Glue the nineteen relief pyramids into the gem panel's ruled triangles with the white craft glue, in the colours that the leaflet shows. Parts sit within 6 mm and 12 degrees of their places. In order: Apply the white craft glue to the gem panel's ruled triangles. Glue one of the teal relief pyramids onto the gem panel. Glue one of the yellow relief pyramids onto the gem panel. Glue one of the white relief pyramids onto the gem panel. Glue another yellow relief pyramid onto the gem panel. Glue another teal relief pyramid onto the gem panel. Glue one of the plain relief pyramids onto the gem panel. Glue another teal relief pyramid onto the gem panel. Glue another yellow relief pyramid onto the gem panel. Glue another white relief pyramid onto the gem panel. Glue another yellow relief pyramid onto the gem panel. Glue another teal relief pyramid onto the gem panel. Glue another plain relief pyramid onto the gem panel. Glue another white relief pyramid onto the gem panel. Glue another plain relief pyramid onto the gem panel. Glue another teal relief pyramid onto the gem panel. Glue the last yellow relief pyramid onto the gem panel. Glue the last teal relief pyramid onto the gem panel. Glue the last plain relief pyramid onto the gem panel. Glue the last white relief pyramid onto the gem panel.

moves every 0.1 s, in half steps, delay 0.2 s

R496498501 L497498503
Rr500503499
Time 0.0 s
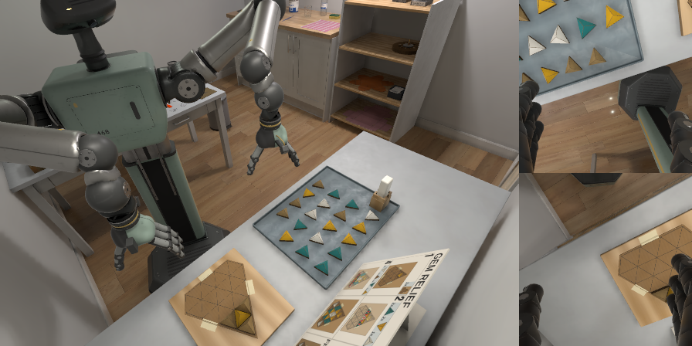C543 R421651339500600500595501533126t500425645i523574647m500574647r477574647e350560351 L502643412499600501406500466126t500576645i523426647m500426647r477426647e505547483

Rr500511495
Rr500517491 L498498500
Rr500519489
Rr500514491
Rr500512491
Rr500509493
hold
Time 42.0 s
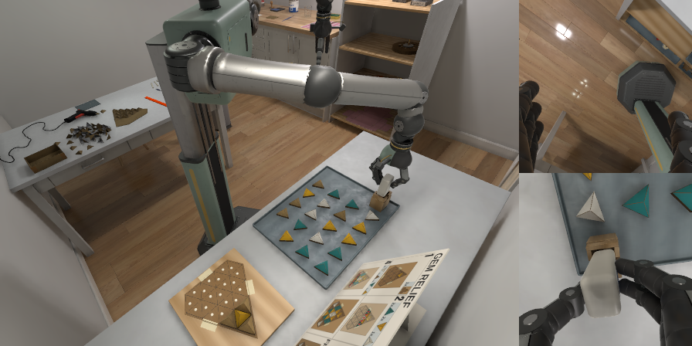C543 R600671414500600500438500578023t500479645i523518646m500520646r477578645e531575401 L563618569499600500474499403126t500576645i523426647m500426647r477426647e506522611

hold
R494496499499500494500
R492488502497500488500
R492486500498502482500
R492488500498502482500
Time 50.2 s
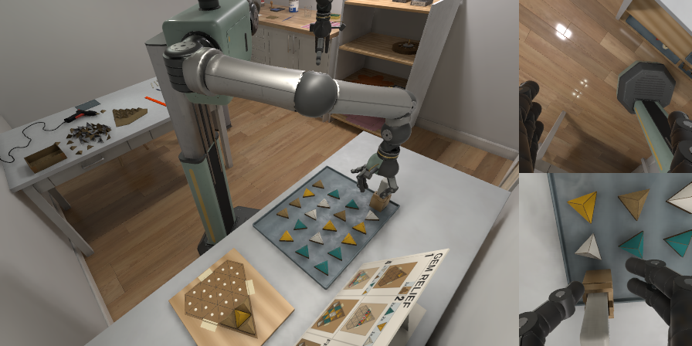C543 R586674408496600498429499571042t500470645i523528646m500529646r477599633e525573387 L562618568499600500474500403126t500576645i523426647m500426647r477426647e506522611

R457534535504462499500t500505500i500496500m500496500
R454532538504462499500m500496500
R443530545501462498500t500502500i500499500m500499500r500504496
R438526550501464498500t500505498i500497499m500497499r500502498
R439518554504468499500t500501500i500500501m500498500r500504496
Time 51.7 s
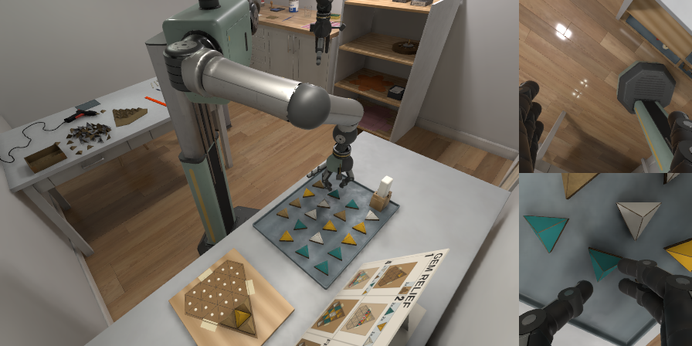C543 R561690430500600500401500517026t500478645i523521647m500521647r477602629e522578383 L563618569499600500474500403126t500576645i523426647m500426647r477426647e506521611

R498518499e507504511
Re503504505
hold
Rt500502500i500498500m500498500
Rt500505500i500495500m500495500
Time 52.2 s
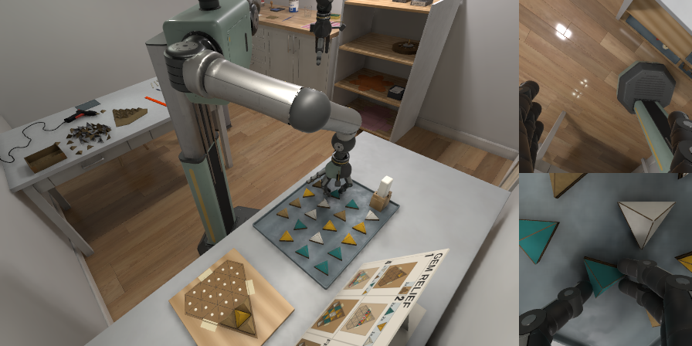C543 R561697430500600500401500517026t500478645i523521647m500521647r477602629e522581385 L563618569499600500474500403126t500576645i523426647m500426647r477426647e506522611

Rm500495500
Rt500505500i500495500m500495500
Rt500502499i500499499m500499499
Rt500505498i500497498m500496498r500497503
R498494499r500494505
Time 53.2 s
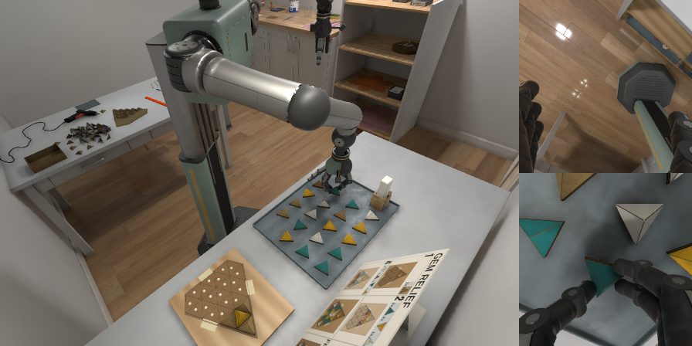C543 R560690429500600500402500518017t500482645i523517646m500517647r477597634e521577382 L563618569499600500474500403126t500576645i523426647m500426647r477426647e506522611

R435494427500538502500
R436498429500538502500r500497502e438496437
R436498431500538500500e435496442
R438496431500540500500e429496443
R436498431500540502500e426500448
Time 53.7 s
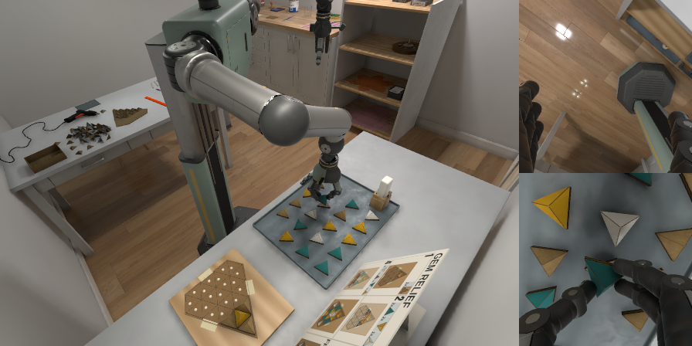C543 R545685413500600500413500549017t500482645i523517646m500517647r477591638e506574364 L563618569499600500474500403126t500576645i523426647m500426647r477426647e506522611

R436498429500538502500e423498453
R436498431500538500500e420496458
R436498429498538500500
R436498431498538500500
R438498431500538500500
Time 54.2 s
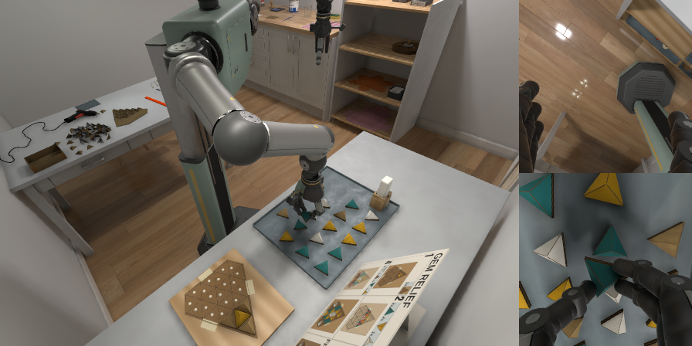C543 R528685394500600500436500577017t500482645i523517646m500517647r477589640e485573350 L563618569499600500474500403126t500576645i523426647m500426647r477426647e506522611

R438498431500538500500
R436496431500540500500
R439496432500540500500
R436498431500540500500
R438498431500538500500
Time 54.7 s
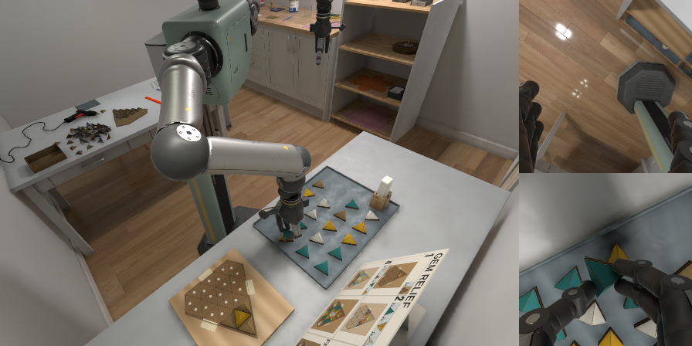C543 R511685375500600500468500595017t500482645i523517646m500517647r477589640e459573342 L563618569499600500474500403126t500576645i523426647m500426647r477426647e506522611

R436498429498538500500
R436498431498538500500
R437498433500538500500
R439496432500538500500
R439496432500538500500
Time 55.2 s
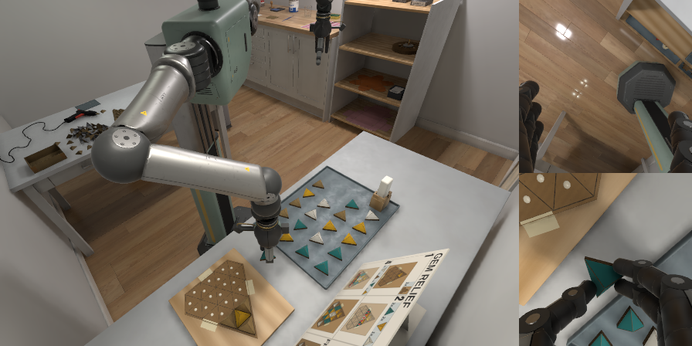C543 R494684356500600500504500600017t500482645i523517646m500517647r477589640e434573343 L562618569499600500474500403126t500576645i523426647m500426647r477426647e506522611

R439500432500538500500e443504520
R450512446498532500500
R464520461498524500500
R479516480
hold
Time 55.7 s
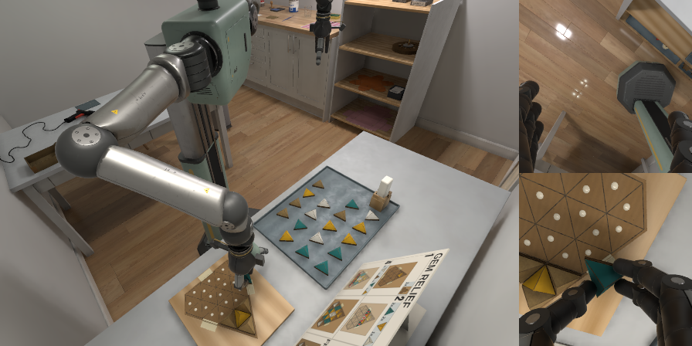C543 R479685339500600500538500592017t500482645i523517646m500517647r477589640e418573347 L562618569499600500474500403126t500576645i523426647m500426647r477426647e506522611

R500498500500500500500
hold
R499498502
hold
hold
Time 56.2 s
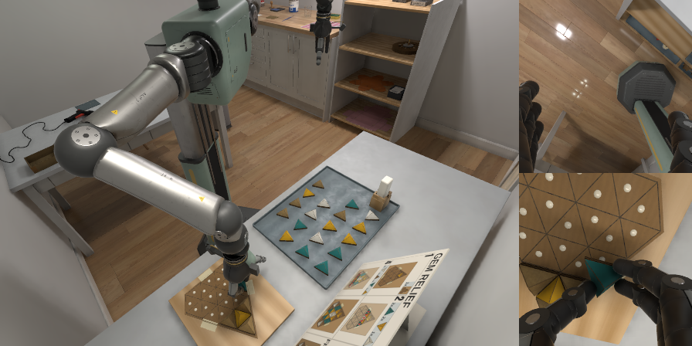C543 R476687336500600500543500590017t500482645i523517646m500517647r477589640e417573348 L563618569499600500474500403126t500576645i523426647m500426647r477426647e506522611

R500498502
R503500503
R503500503
hold
R499498502
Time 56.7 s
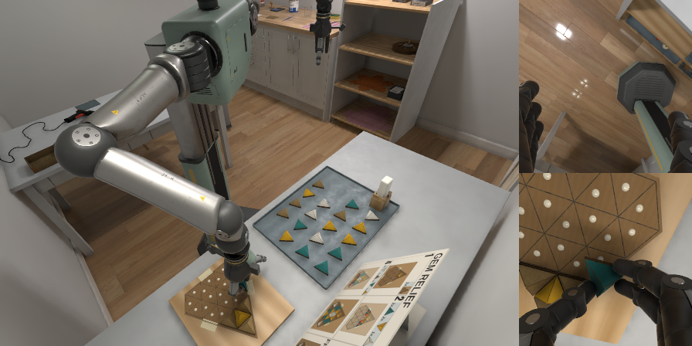C543 R477687337500600500543500590017t500482645i523517646m500517647r477589640e418573347 L562618569499600500474500403126t500576645i523426647m500426647r477426647e506522611

hold
R498500500
R494514499503502495500
R491528498506502492500
R491528498
R496520499t500504499i500497499
R499512502t500501500i500499500m500498500
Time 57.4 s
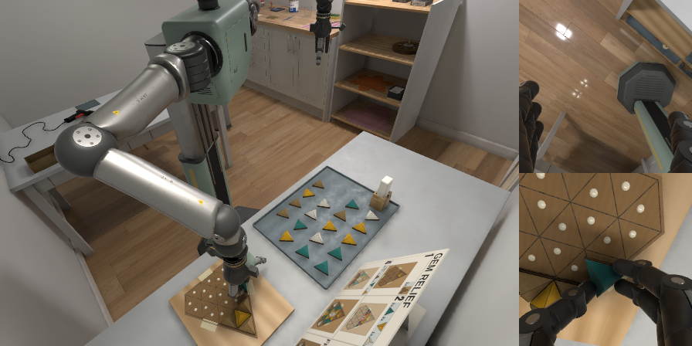C543 R476691336502600502544497590017t500482645i523517646m500517647r477589640e417573347 L563618569499600500474500403126t500576645i523426647m500426647r477426647e506522611

Rt500499500i500501500m500501500
hold
Rt500499500i500501500m500501500
Rt500499500i500502500m500502500
Rt500498500m500502500r500501499
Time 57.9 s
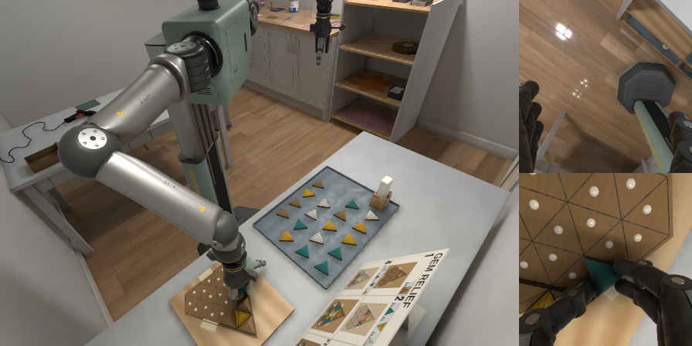C543 R476694336503600503544496590019t500481645i523517647m500518647r477589640e419573347 L563618569499600500474500403126t500576645i523426647m500426647r477426647e506522611

hold
Ri500501500r500507495
R499496502r500510493
R500470502t500498500i500502500m500501500r500510493
R505442505r500508494
R533448527
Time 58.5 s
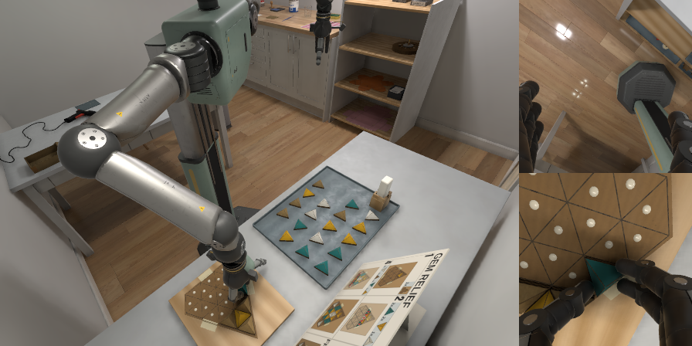C543 R476694336503600503543496590023t500479645i523519647m500520647r477594636e419573347 L563618569499600500474500403126t500576645i523426647m500426647r477426647e506522611

R566474550500498502500r500503498
R585494562499496502500
R592502566499496502500
R590502565
R588502565500496500500r500502498
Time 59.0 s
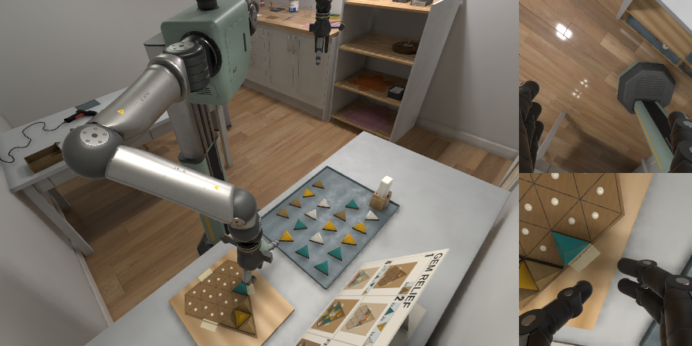C543 R488685345502600502542497591025t500477645i523521647m500520647r477602630e425572345 L562618569499600500474500403126t500576645i523426647m500426647r477426647e506522611

R586502568e612502494
R586502566498496500500e615500501
R592500564498496500500e617500509
R590502567e615504518
R590502567500496500500
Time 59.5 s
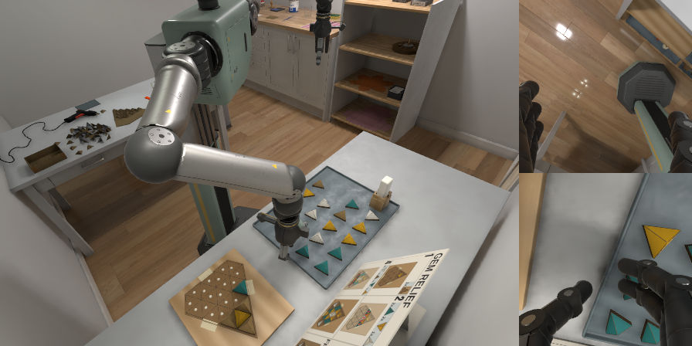C543 R513686362501600501539498592025t500477645i523521647m500520647r477601631e454573342 L562618569499600500474500403126t500576645i523426647m500426647r477426647e506522611

R588504565500496500500
R588504565498496500500
R585506562
R576508558500498500500
R561508547e568508543
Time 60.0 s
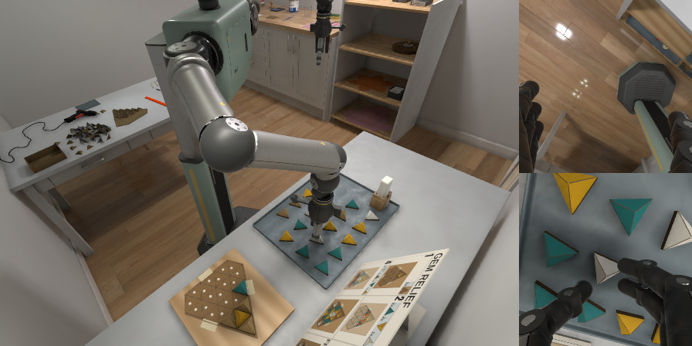C543 R538687380500600500536500593025t500477645i523521647m500520647r477601631e484575350 L563618569499600500474500403126t500576645i523426647m500426647r477426647e506522611

R535502527e541500527
R510500508
hold
hold
hold
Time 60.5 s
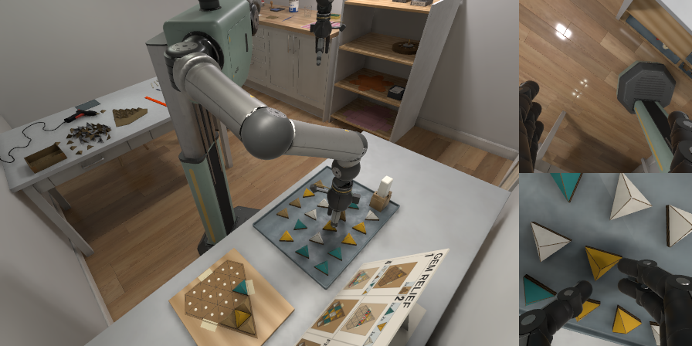C543 R552689390500600500536500593025t500477645i523521647m500520647r477601631e499577358 L563618569499600500474499403126t500576645i523426647m500426647r477426647e506522611

hold
hold
R500500498
hold
hold
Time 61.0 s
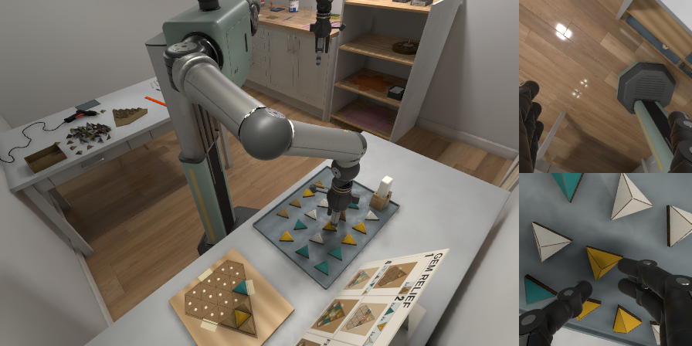C543 R552689390500600500536500593025t500477645i523521647m500520647r477601631e498577358 L563618569499600500474500403126t500576645i523426647m500426647r477426647e506522611

R496498499
hold
R498506499500498500500
R494522499
R492532502500498500500
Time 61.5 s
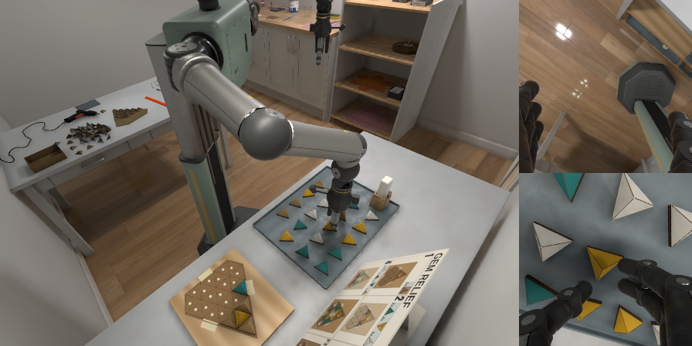C543 R552689389500600500536500593025t500477645i523521647m500520647r477601631e498577358 L563618569499600500474500403126t500576645i523426647m500426647r477426647e506522611

R494532501
R496524501
hold
hold
Rt500502500i500499500m500498500r500502498
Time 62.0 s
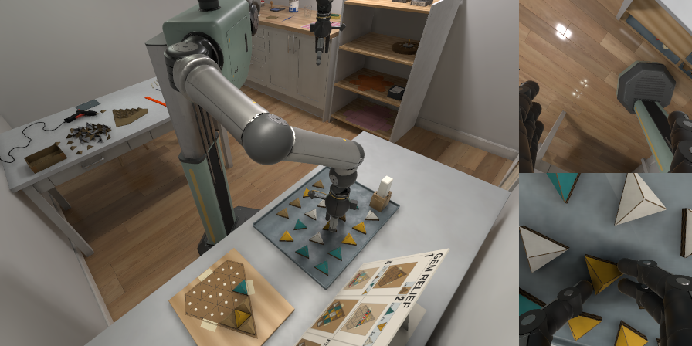C543 R551696390500600500534500594025t500477645i523521647m500520647r477601631e499581359 L563618569499600500474500403126t500576645i523426647m500426647r477426647e506522611

Rt500505500i500495500m500494500
hold
Rt500505500i500495500
Rt500502499i500499499m500498499
Rt500504498i500497498m500496498r500501499
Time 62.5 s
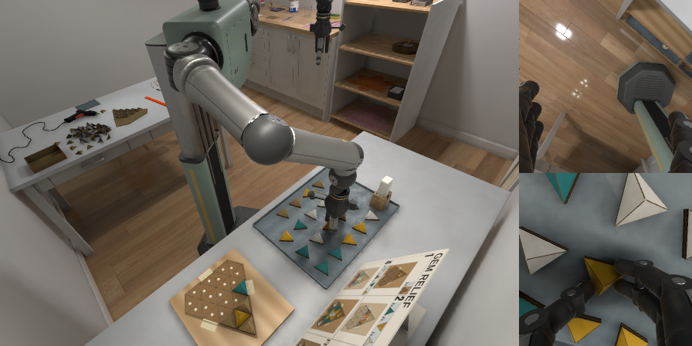C543 R551696390500600500534500594018t500481645i523518647m500516647r477600631e499581359 L563618569499600500474500403126t500576645i523426647m500426647r477426647e506522611

R498496499t500505498i500496498r500498501
R495470497m500495498r500497502
R490442494500502500500r500497502
R465444473506512499500
R434464450510524498500r500502499
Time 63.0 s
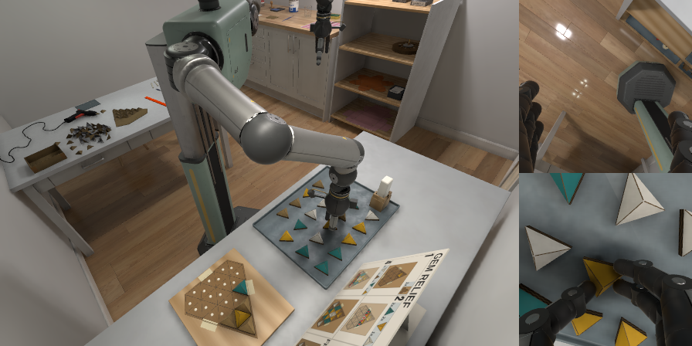C543 R551692389500600500534500594016t500481645i523517646m500515647r477595636e498580358 L563618569499600500474500403126t500576645i523426647m500426647r477426647e506522611

R416480434511532495500m500496499e392486446
R411490429513536495500
R409496427513536495500
R409498429513536495500
R412496433513534493500r500499500
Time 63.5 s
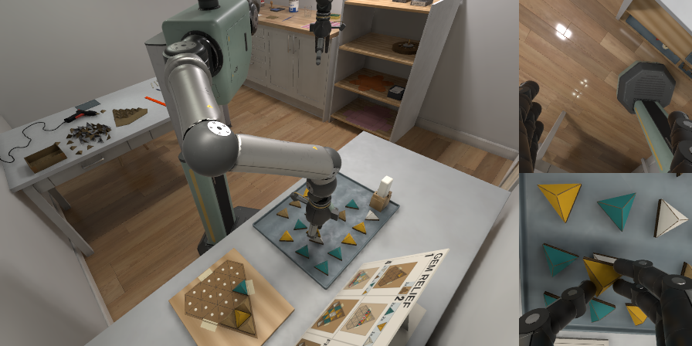C543 R532685375505599509557490581016t500482645i523517646m500515647r477595636e474574346 L562618569499600500474500403126t500576645i523426647m500426647r477426647e506522611

R409496431510536491500
R409496431510536491500r500498501
R410494433510534491500t500505498r500495503
R407496430508536490500
R409496431507536488500e391492532
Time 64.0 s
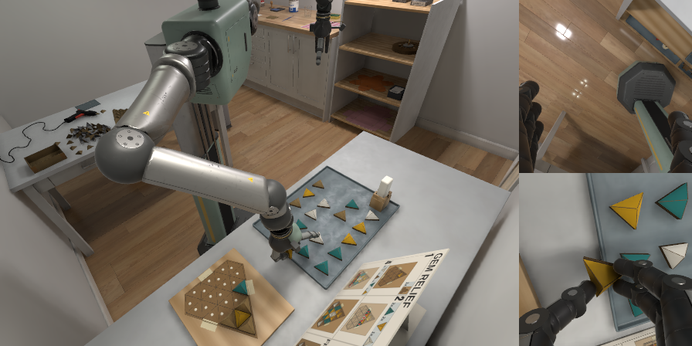C543 R508684356516597516579477556016t500482645i523517646m500515647r477593636e438573343 L562618569499600500474500403126t500576645i523426647m500426647r477426647e506522611

R410496433507534488500e400494536
R410494433507534488500e411492540
R407496432505536488500e420492542
R412498435505534488500e432498541
R428508447503528489500
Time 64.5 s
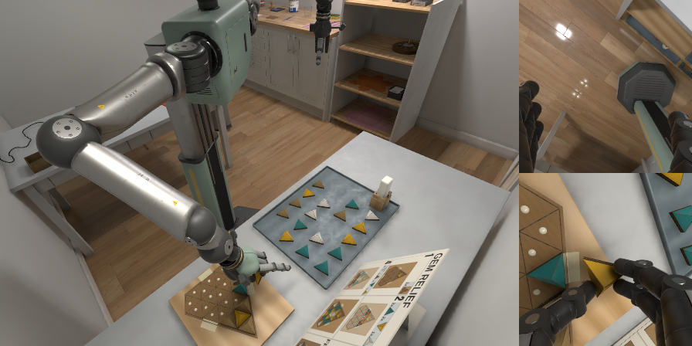C543 R484683337532594515590465526016t500482644i523517646m500515647r477589639e408570351 L562618569499600500474500403126t500576645i523426647m500426647r477426647e506522611

R443520460502522491500
R470516478501512496500
hold
R500500502498502500500
hold
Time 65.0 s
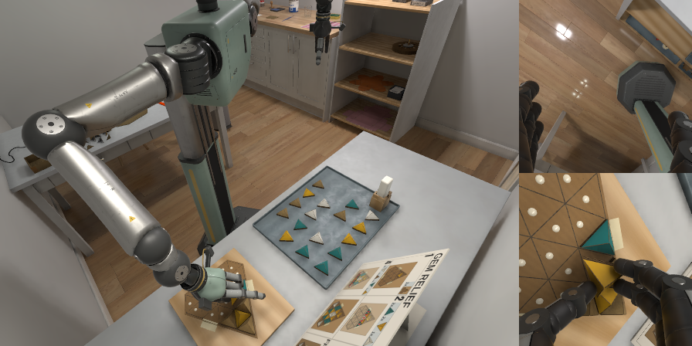C543 R469686326541591510590458507016t500482644i523517646m500515647r477589639e397570358 L562618568499600500474500403126t500576645i523426647m500426647r477426647e506522611

hold
hold
hold
R499498502
hold
hold
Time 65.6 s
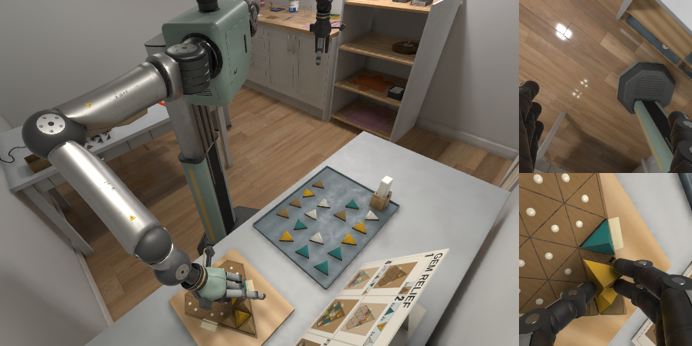C543 R469686327541591509591458506016t500482644i523517646m500515647r477589639e397570358 L562618569499600500474500403126t500576645i523426647m500426647r477426647e506522611

R497514505501504496500
R496530507500510492500
R497530505
R496522501500504498500t500503499i500497499
R498512500t500501500i500499500m500499500
Rt500499500i500501500m500501500
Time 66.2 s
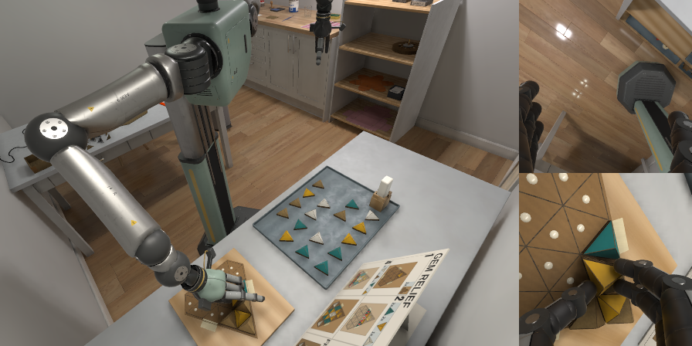C543 R469691327544589507589455502016t500482644i523517646m500515647r477589639e397572358 L562618569499600500474500403126t500576645i523426647m500426647r477426647e506522611

R499500502
R499498502t500499500i500501500m500501500
Rt500499500i500502500m500502500
Rt500498500
Rt500499500m500502500r500502499
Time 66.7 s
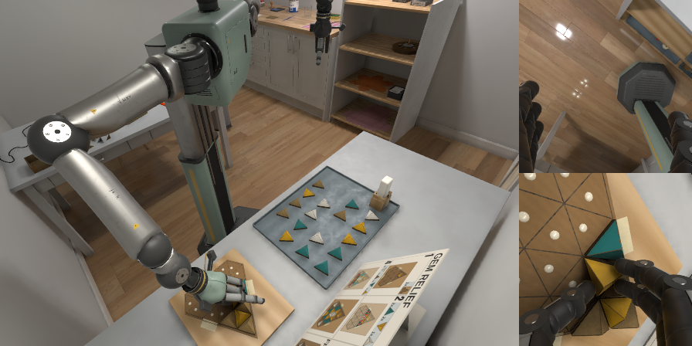C543 R469693327545589507589455501018t500481645i523518646m500517647r477589639e398573358 L563618569499600500474500403126t500576645i523426647m500426647r477426647e506522611

Rt500499500m500503500r500508495
R499492502t500498500r500510493
R499466502i500501500r500509493
R504444507500498500500r500506495
R529452534499490504500r500504496
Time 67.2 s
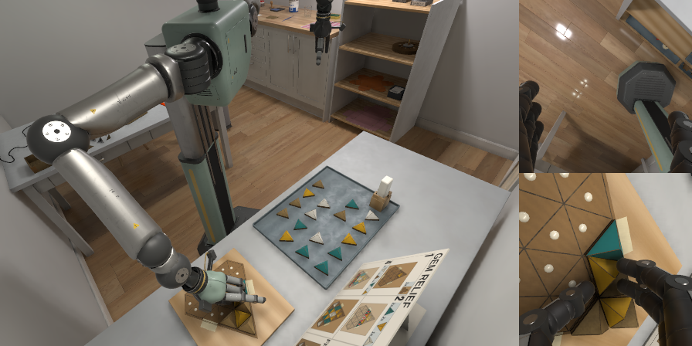C543 R469693327545589507589455502023t500479645i523520646m500520647r477595635e398573358 L563618568499600500474500403126t500576645i523426647m500426647r477426647e506522611

R556476563497480511500r500503498e521496485
R573494579495476515500e542504469
R575500581495476515500e557506462
R575502583495474515500e570508458
R573502581495476514500
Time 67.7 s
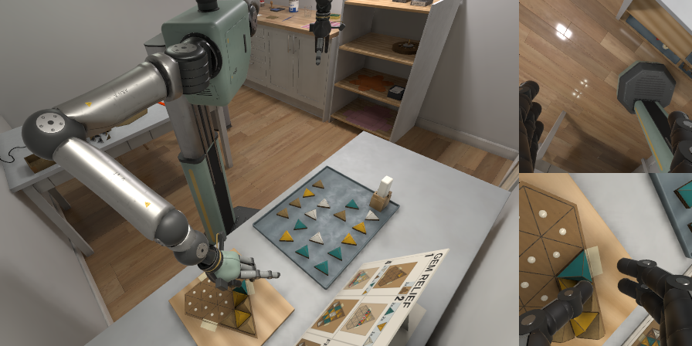C543 R479684338538592510591461513025t500478645i523521646m500521647r477602629e399570357 L562618569499600500474500403126t500576645i523426647m500426647r477426647e506522611

R571502582495476514500
R572502584493474514500
R571502582491476514500
R574504585491476514500
R573504583493476512500
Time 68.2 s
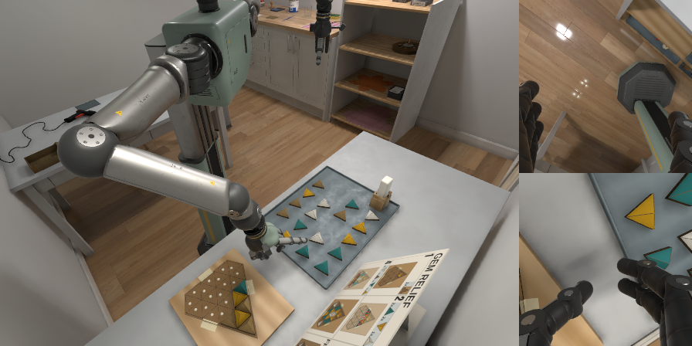C543 R499685360522597512590475537025t500478645i523521646m500521647r477602629e422573346 L562618569499600500474500403126t500576645i523426647m500426647r477426647e506522611

R572502584493474512500e649508497
R571502582490476511500
R573502583488476511500
R569506582490480511500
R569506580492482508500
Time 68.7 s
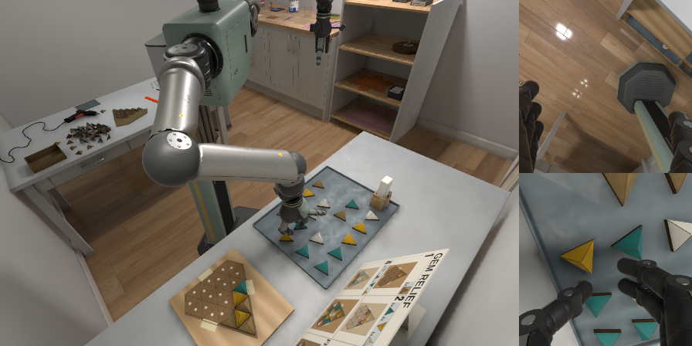C543 R520686382508599507581489558025t500478645i523521646m500521647r477602629e461576343 L563618569499600500474500403126t500576645i523426647m500426647r477426647e506522611

R560508570495486503500
R547508557497490503500e583506546
R524504531
R507500511
hold
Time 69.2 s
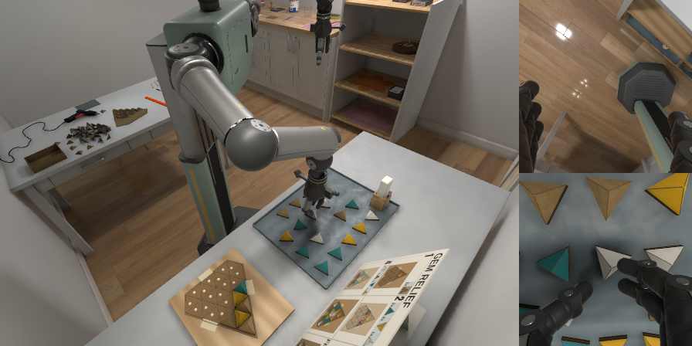C543 R537689402500600501571499570025t500478645i523521646m500521647r477602629e493580355 L563618569499600500474500403126t500576645i523426647m500426647r477426647e505522611

hold
hold
hold
R498498499
R497498497
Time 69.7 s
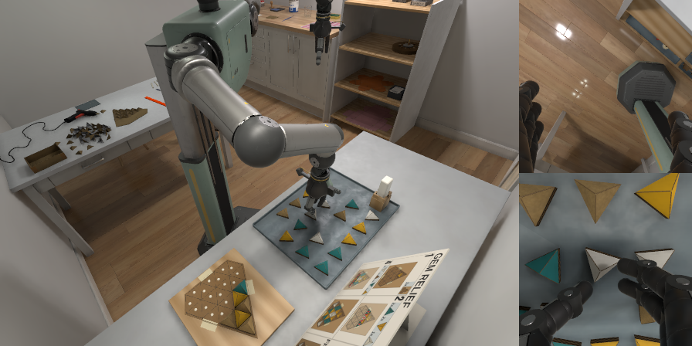C543 R538689403500600501571499570025t500478645i523521646m500521647r477602629e495580356 L562618569499600500474500403126t500576645i523426647m500426647r477426647e505522611

hold
hold
hold
hold
R496516499498500500500
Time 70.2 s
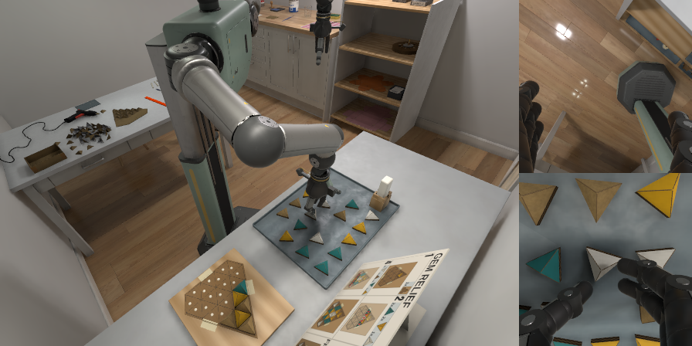C543 R538689403500600501571499570025t500478645i523521646m500521647r477602629e495580356 L563618569499600500474500403126t500576645i523426647m500426647r477426647e505522611

R494532499
R494536501
R498528499
R498516499
hold
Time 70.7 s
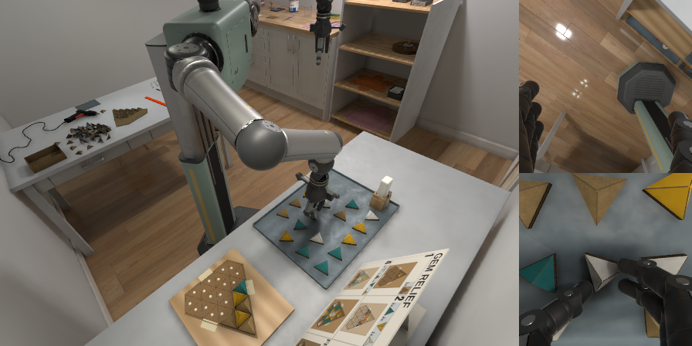C543 R538695403500600500571500570025t500478645i523521646m500521647r477602629e496583357 L563618569499600500474500403126t500576645i523426647m500426647r477426647e505522611

hold
Rt500501500i500499500m500497499
R498498500t500504500i500495500m500494499
hold
Rt500504500i500495500
Rt500504500i500496500
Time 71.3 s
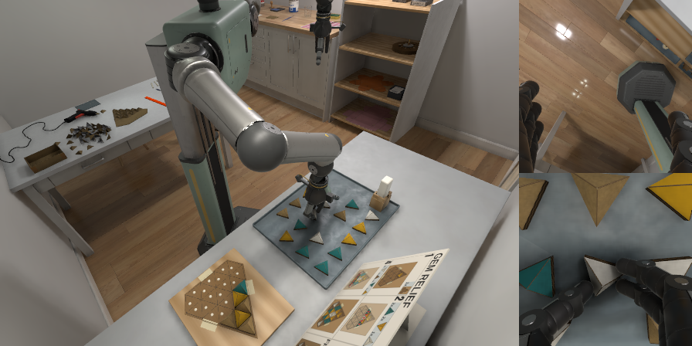C543 R538696403500600500571500570020t500479645i523519646m500517646r477602629e496584357 L563618569499600500474500403126t500576645i523426647m500426647r477426647e505522611

Rt500502499i500498499
Rt500505498i500496498m500496499r500497503
Rr500494505
R498494499t500506498i500495498m500495498r500494505
R495466497r500494505
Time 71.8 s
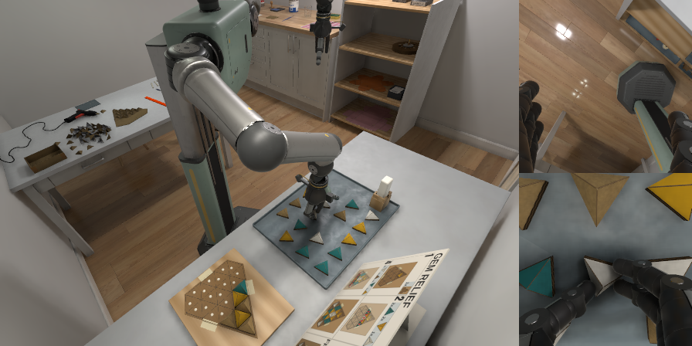C543 R538696403500600500571500570016t500481645i523517646m500516646r477601631e496584357 L563618569499600500474500403126t500576645i523426647m500426647r477426647e505522611

R489438490500500498500r500494505
R464444463503496495500r500494505
R439466434509492494500e399474446
R425484417511490493500t500506498i500494498m500494498r500496503e371480444
R419492412513490493500t500507498e360486456
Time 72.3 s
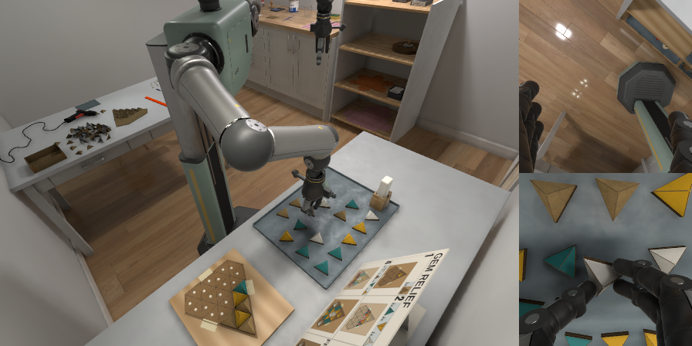C543 R533686398502600501570497572016t500482644i523516646m500515646r477592638e489579352 L563618569499600500474499403126t500576645i523426647m500426647r477426647e505522611

R419496412513488493500e354486467
R422496416511488493500m500493498
R422498414511490493500
R422498416511490493500
R422496414511488493500
